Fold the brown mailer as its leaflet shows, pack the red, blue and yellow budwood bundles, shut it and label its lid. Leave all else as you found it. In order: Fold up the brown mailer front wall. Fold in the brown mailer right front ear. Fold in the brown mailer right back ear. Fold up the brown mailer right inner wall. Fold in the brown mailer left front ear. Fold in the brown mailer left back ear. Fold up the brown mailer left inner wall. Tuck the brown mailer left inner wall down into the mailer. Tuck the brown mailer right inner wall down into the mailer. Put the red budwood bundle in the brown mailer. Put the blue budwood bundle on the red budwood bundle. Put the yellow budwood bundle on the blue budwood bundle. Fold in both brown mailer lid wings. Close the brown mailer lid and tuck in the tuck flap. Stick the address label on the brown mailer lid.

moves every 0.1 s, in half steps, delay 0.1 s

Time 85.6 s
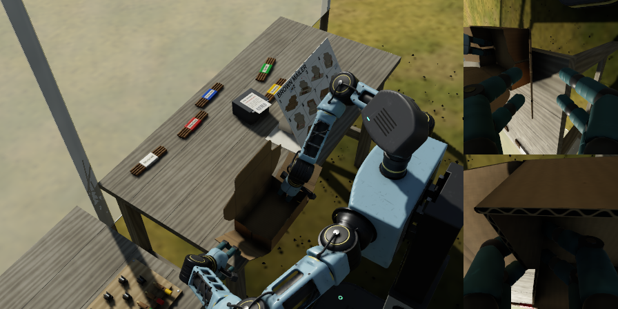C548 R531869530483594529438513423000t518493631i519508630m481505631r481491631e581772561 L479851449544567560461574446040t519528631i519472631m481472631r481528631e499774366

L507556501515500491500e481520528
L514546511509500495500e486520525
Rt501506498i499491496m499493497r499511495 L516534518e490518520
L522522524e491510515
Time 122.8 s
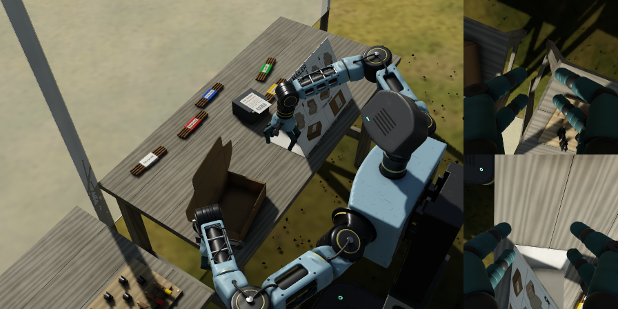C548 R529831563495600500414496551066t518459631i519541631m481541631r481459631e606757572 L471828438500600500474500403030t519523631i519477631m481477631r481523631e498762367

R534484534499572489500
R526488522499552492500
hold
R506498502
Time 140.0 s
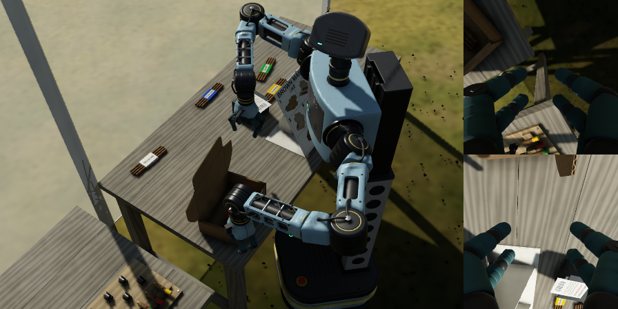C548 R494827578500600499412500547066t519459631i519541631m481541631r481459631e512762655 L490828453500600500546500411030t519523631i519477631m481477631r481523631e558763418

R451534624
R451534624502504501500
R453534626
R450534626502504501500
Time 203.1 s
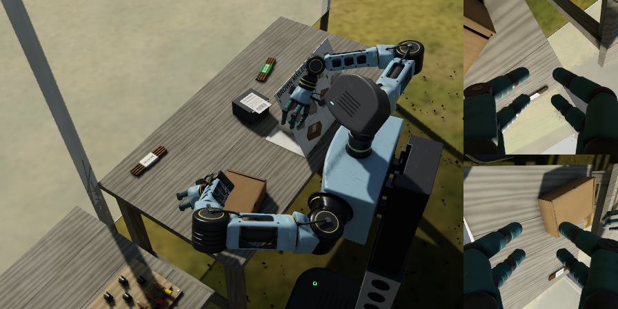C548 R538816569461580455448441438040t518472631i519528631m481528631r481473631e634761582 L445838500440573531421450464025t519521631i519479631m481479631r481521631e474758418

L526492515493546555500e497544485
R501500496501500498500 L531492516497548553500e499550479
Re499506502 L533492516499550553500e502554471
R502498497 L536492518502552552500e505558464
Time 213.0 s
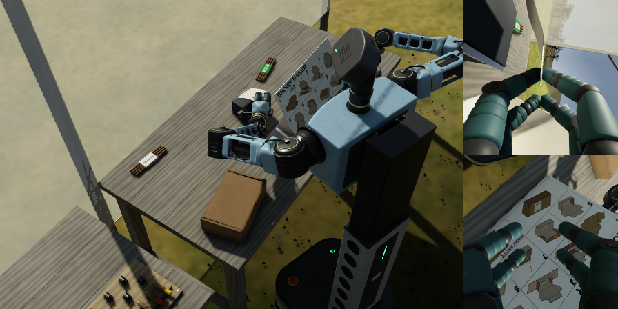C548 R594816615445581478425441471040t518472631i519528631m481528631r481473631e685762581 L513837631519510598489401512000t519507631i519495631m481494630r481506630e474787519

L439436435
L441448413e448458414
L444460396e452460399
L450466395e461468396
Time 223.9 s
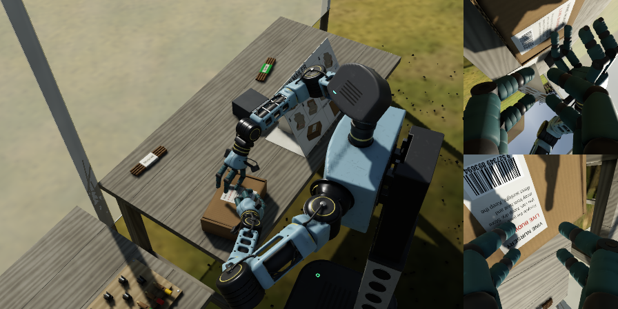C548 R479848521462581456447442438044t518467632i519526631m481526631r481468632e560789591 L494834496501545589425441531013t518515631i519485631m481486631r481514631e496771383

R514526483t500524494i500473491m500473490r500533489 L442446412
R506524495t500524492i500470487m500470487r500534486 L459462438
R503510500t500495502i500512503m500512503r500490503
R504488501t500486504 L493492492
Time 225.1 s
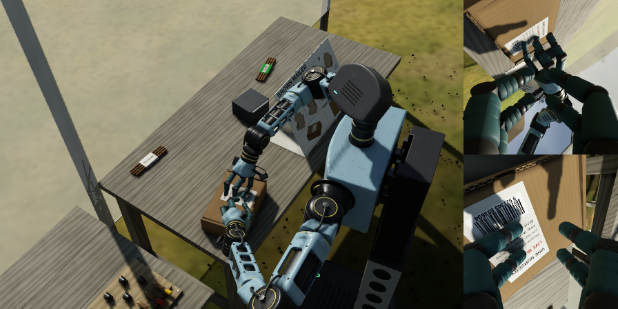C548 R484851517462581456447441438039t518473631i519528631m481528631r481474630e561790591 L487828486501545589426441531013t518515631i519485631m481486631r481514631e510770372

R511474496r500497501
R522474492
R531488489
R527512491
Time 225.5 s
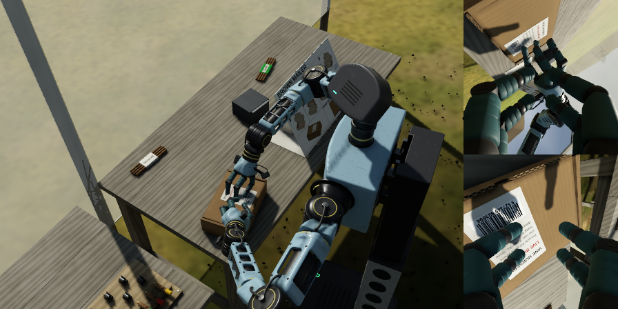C548 R488848515462581456447441439040t518472631i519528631m481528631r481472631e563789592 L487828486501545589426441531013t518515631i519485631m481486631r481514631e510770372

R516528495
R507526498
hold
hold
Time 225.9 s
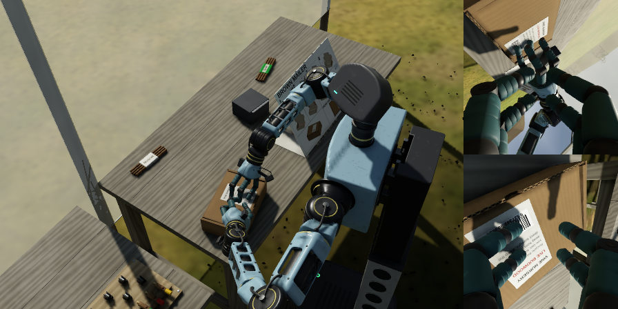C548 R489851515462581456447441438039t518473631i519528631m481528631r481475630e563791592 L487828486501545589426441531013t518515631i519485631m481486631r481514631e510770372

hold
R497504500t500498501r500496501
R490504503r500495501
R486504505
R485504506t500497501r500494502
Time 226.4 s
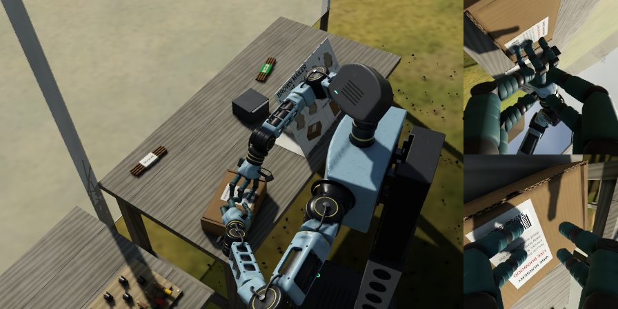C548 R488851515462581456447442438038t519474631i519528631m481528631r481475630e563791592 L487828486501545589426441531013t518515631i519485631m481486631r481514631e510770372

Rr500493502
Rt500496501
Rr500492502
Rt500496501
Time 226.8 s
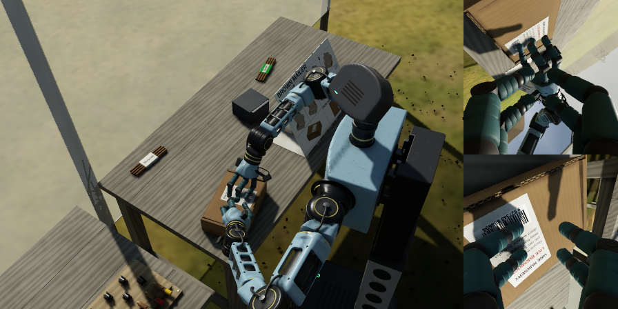C548 R487851516462581456447442438039t519473631i519528631m481528631r481474631e562791592 L487828486501545589426441531013t518515631i519485631m481486631r481514631e510770372

Rr500491501
Rt500496501
R504506501t500495501r500490501
R514506495
R523506493
R534506489r500490502
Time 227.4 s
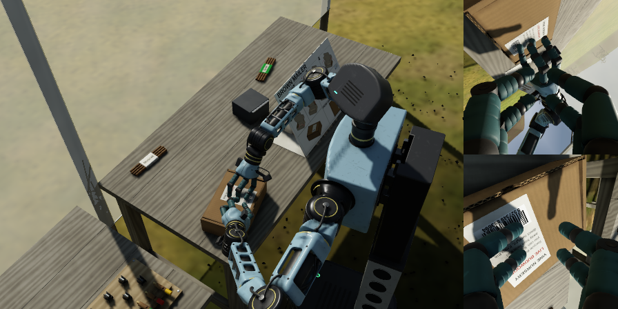C548 R488851515462581456447441438039t518473631i519528631m481528631r481474631e563791592 L487828486501545589425441531013t518515631i519485631m481486631r481514631e510770372

R523506493r500489502
R503506500t500495500
R481508508r500489501e489498494
R469508514t500495500e483494492
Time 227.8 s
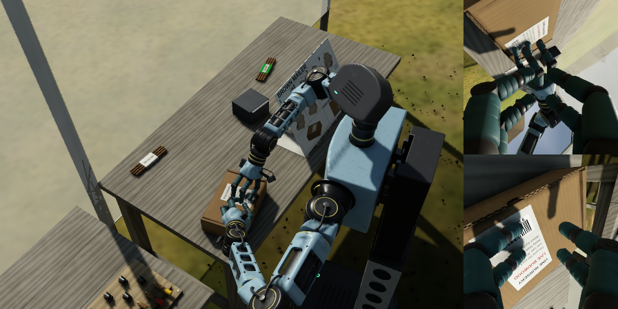C548 R489851515462581456447442438041t518471631i519528631m481528631r481473631e563791592 L487827486501545589426441531013t518515631i519485631m481486631r481514631e510770372

R461508518
R460508519r500489501
R460508519
R461508518r500488502
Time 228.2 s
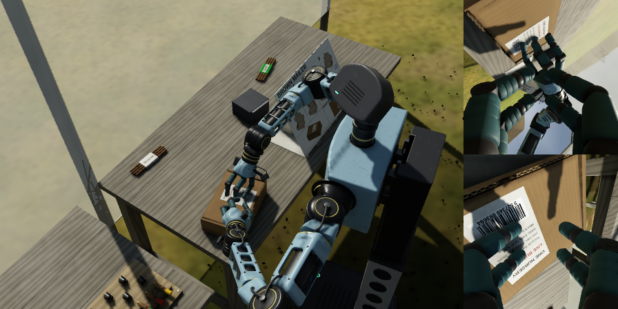C548 R484850517462581456447442438041t519471631i519528631m481528631r481473631e560790591 L487828486501545589426441531013t518515631i519485631m481486631r481514631e510770372

R461510518t500497501
R460510519
R466510517
Rr500487502
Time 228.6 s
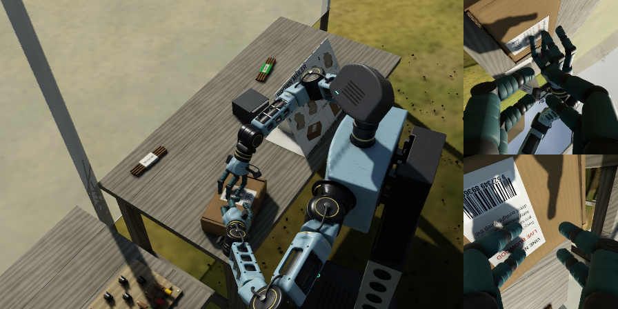C548 R477850520462581456447442438040t519472631i519528631m481528631r481473631e558790589 L487827486501545589426441531013t518515631i519485631m481486631r481514631e510770372

R489510507
Rr500486502
hold
hold
R498480506t500485500i500510500m500510500r500474500 L492498491t500512500i500488500m500488500r500512500
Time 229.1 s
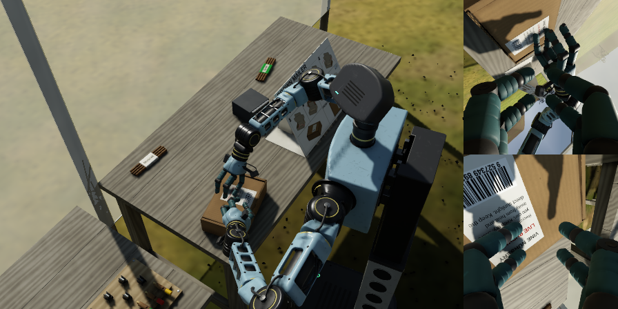C548 R477850520462581456447442438041t519472631i519528631m481528631r481473631e557790589 L487827486501545589426441531013t518515631i519485631m481485631r481514631e510770372

R502450514t500483500r500472499 L484494482t500521500i500479500m500478500r500522500
R519424538t500485500r500472498 L480492474t500520500m500480500
R542414563t500499500r500492499e553454552 L482490471
R556416584t500504500r500509500e576454559 L485488471
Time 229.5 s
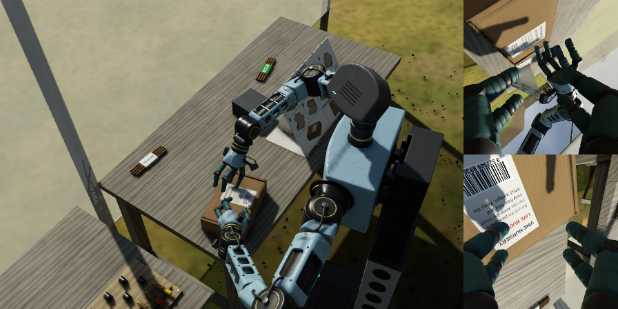C548 R480838527462581456447442438064t519457631i519537631m481537631r481447630e562785594 L483826481501545589425441531053t518535631i519466632m481466631r481534631e514771370

R563422595t500506500r500514501e588458556 L482488471
R564428600r500512501e596460549 L478490473
R565432602r500507500e599462542 L478492473
R567436603e601464533 L486494482i500499500
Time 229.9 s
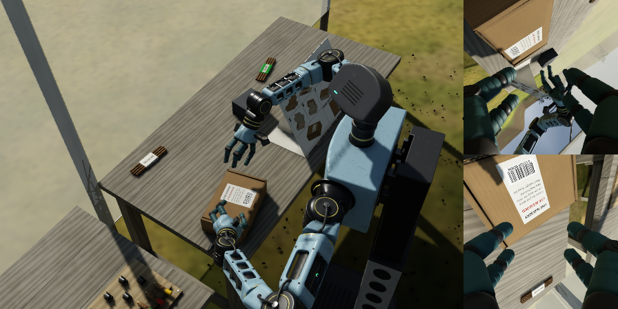C548 R489827542461581456447441439060t519462631i519538631m481537631r481460631e578778603 L480825477501545589426441531055t518536631i519465631m481464631r481536631e517771368

R565440596e596470524
R547456570500500500500e564480512
Re534488506
R509492512
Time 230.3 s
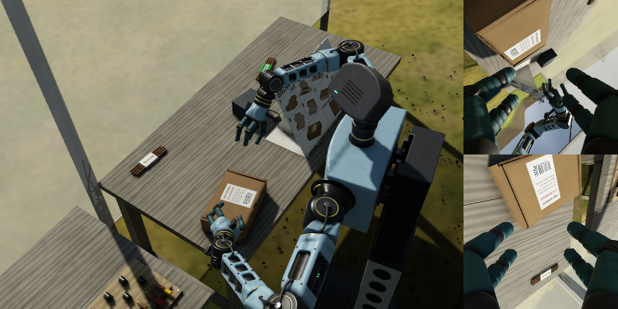C548 R498819555461581456447441439060t519462631i519538631m481537631r481461631e591774605 L479824476501545589426441531056t518536631i519464631m481464631r481536631e518771368

hold
hold
hold
hold
hold
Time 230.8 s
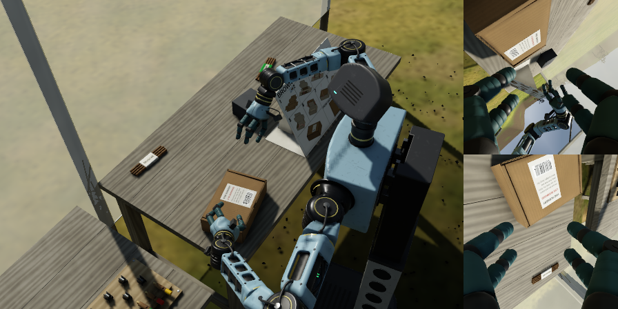C548 R498819555461581456447441439060t519462631i519538631m481537631r481461631e591773606 L479825476501545589426441531056t518536631i519464631m481464631r481536631e518771368

R503500502 L504500501
hold
hold
L503498500
hold
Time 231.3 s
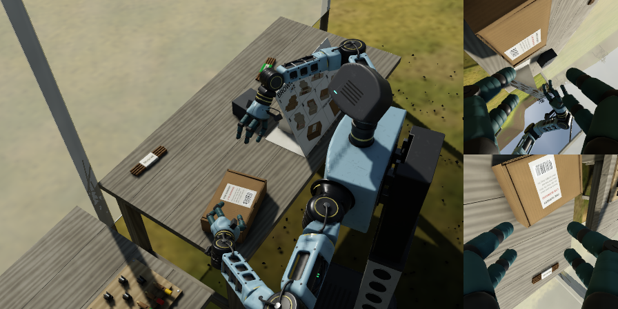C548 R498819555461581456447441439060t519462631i519538631m481537631r481461631e592773606 L479825476501545589426441531056t518536631i519464631m481464631r481536631e518771368

hold
hold
hold
hold
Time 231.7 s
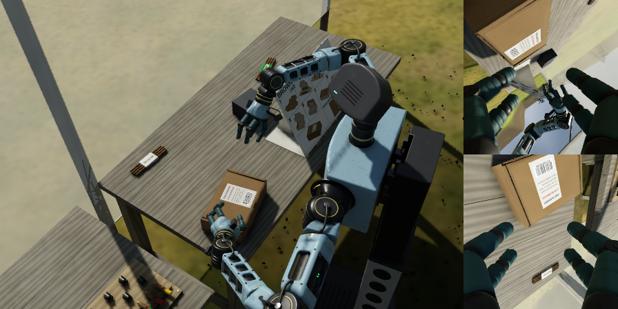C548 R498819555461581456447441439060t519462631i519538631m481537631r481461631e592773606 L479825476501545589426441531056t518536631i519464631m481464631r481536631e518771368

hold
hold
hold
hold
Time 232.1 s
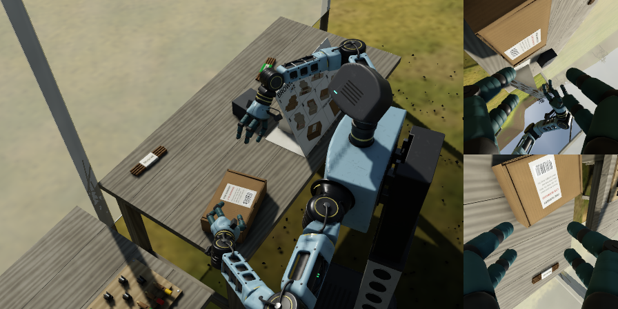C548 R498819555461581456447441439060t519462631i519538631m481537631r481461631e592773606 L479825476501545589426441531056t518536631i519464631m481464631r481536631e518771368

done
